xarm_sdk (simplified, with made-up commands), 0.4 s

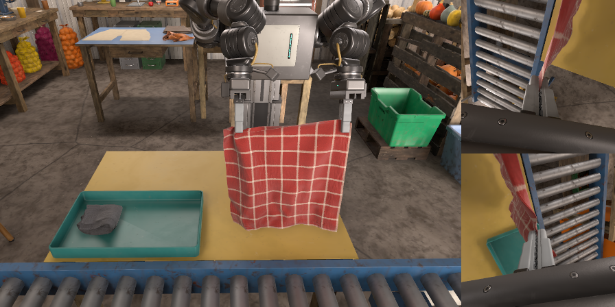R 744 -158 1183, 40 0 -92, 92 0 40, 2. L 744 115 1182, 40 0 -92, -92 0 -40, 2. Base. Camera 1460 -195 1572, -84 2 -55, 2 100 1
right.set_servo_cartesian([743.8, -157.6, 1182.8, 156.4, 0.2, 90.0])
right.set_gripper_position(16)
left.set_servo_cartesian([743.7, 115.1, 1182.0, -156.6, 0.0, -89.7])
left.set_gripper_position(14)
base.move(0.0, 0.0, 0.0)

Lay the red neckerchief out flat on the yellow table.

right.set_servo_cartesian([649.9, -157.0, 1131.7, 162.3, -0.3, 90.0])
right.set_gripper_position(13)
left.set_servo_cartesian([649.0, 115.9, 1131.5, -162.0, 0.2, -89.9])
left.set_gripper_position(0)
